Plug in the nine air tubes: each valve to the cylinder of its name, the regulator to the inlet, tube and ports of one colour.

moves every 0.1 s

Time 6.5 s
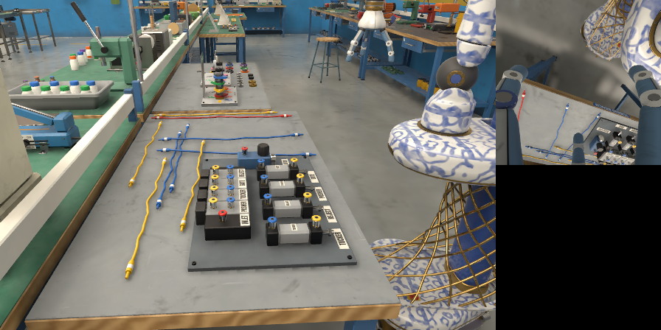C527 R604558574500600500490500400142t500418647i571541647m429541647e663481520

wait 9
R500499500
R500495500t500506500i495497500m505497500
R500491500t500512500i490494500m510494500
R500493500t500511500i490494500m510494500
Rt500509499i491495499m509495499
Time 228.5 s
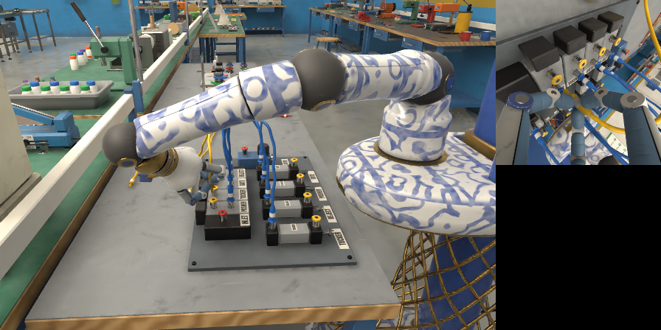C527 R476601425549562561538422549010t500486631i512505632m489505632e523537390

R500512500
R501508501502500502500
R503507502
R504505502
R503504501
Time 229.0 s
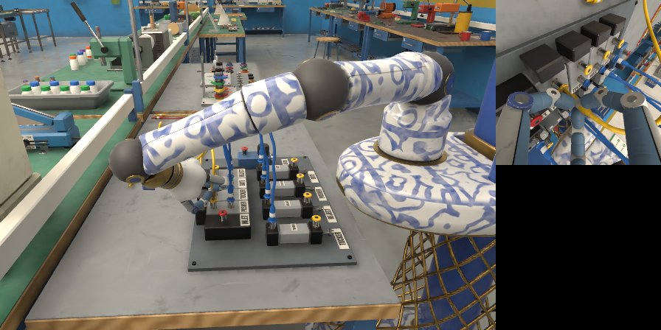C527 R477606426547561564541421545010t500486631i512505632m489505632e524540388

R500503500
hold
R500501500
hold
hold
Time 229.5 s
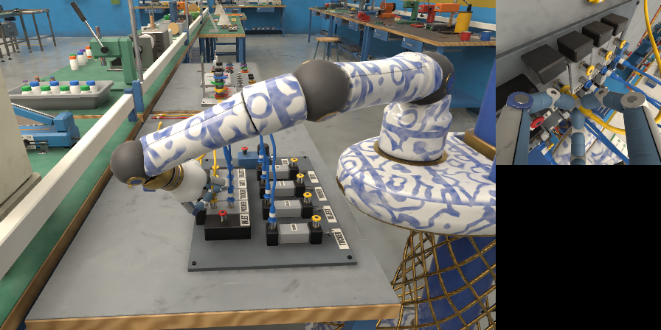C527 R477607426546561564541421545010t500486631i512506632m489506632e524540388

R500501501494501504500
R500501501488502508500
R500500501485503511500
R500500500486504511500t500503498i493496496m508496495
R499499500486505511500
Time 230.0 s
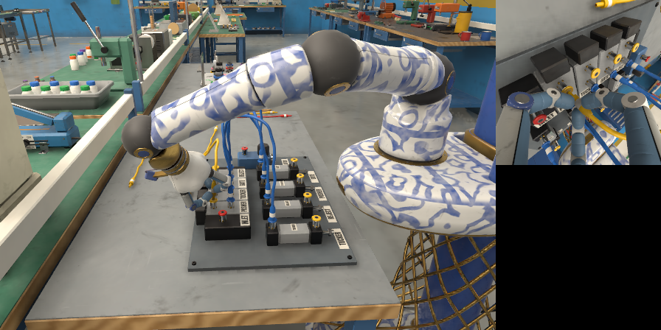C527 R477607426539577550553436556010t500486631i512506632m489506632e527528388

R499499500485506512500
R500500501485506512500i492497495
R500500501486506512500
R500500501487507512500
R500500501487508513500
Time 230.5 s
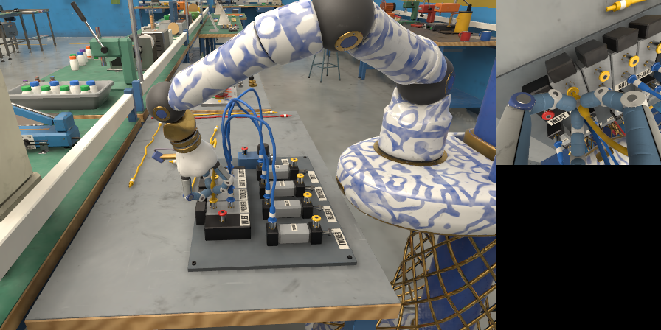C527 R476607425525594525571465561008t500488630i513504632m489505632e531512392

R500500501488508513500
R499500501488508513500
R500501501488508514500
R500501501489508513500
R500500500494506509500t500501500i490498496m509496495
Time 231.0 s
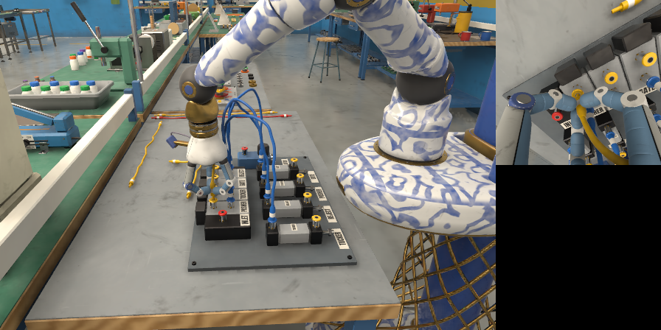C527 R475608425503600502584496554008t500488630i513504631m489505632e535498399

R499500500
Rt500501500
Rt500501500i490498495m510496495
hold
Rt500502499i488497493m512495493
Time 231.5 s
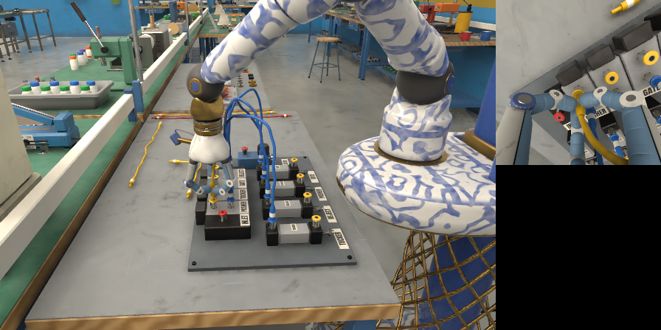C527 R475607425500600500586500552007t500489630i512503632m489505632e536497400

R499501498t500505497i485495490m515493490
R500501497i484495490m515493489
R500503497499499500500t500505497m516493489
R499504498
R499505499i483494489
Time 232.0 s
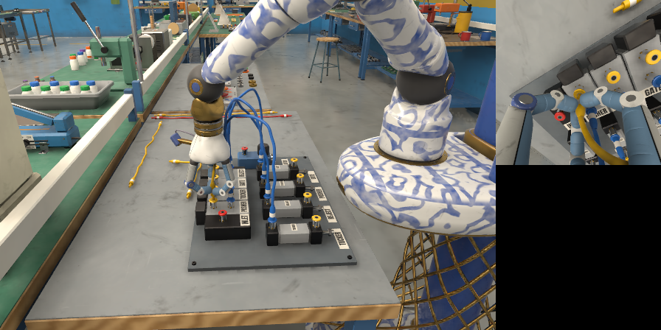C527 R475608425500600500585501552007t500491629i513504633m489504632e536497400

R499506499
R499506499
hold
hold
hold
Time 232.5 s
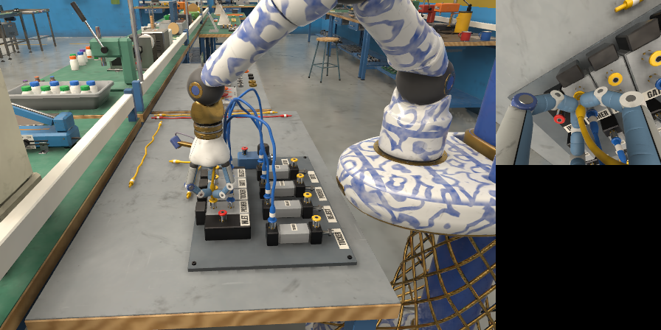C527 R475609425500600500585500552006t500491629i512504633m489504633e536497400

Rt500507496i481492486m518491486
R498501499t500512491i474488477m525488477
R498502499t500513490i473488475m526487475
R498503499t500513490i473487474
R498505499t500513490
R498507499
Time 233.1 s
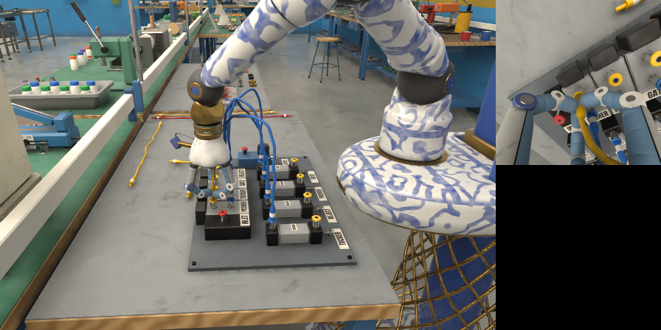C527 R475609425500600500585500552006t500491629i512505633m489505633e535498400

R498509499
R498510499e496508495
R498512499e496509495
R498513499e495509497
R498513499e495507499
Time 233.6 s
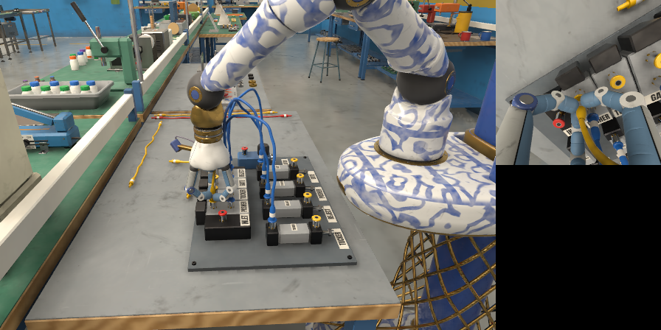C527 R475611425500600500585500552006t500492628i512505633m489505633e535500399

R499508499e497504500
R499506499e498503500
R499505499i473487475e499502500
R499504499t500508495i479490483m520490483e498502500
Rt500498501i492498494m507497494e498502500
Rt500491504i502504499m496503499
